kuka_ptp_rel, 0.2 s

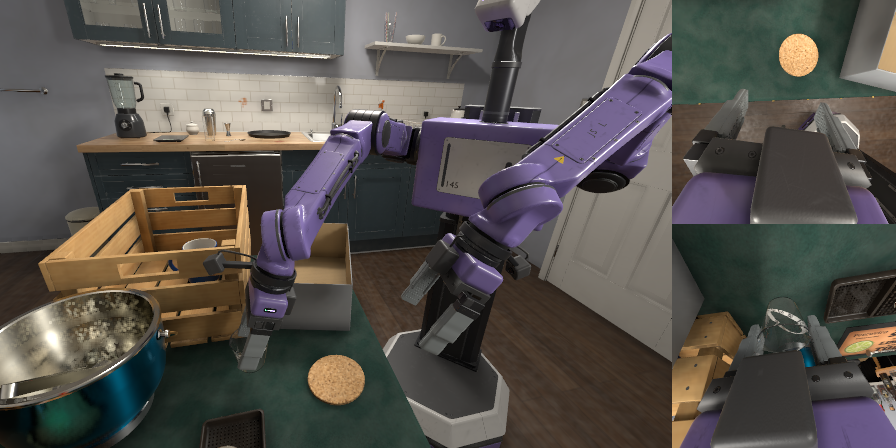R joints 108 -5 2 44 -3 -60 -106, 720 -235 832, 26 -23 -94, 67 75 0, 63. L joints 133 3 29 84 1 -38 -26, 603 12 923, 26 -39 -89, -84 -55 0, 94. Torso joints 671. Camera 986 85 1225, -79 -47 -39, -52 85 3

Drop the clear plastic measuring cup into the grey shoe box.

R: PTP_REL {A1 1.75, A2 0.20, A3 0.47, A4 0.37, A5 0.45, A6 -1.63, A7 0.09}
R: GRIP(56.8)
L: PTP_REL {A1 -0.03, A2 -0.01, A3 0.00, A4 -0.05, A5 0.01, A6 -0.04, A7 0.01}
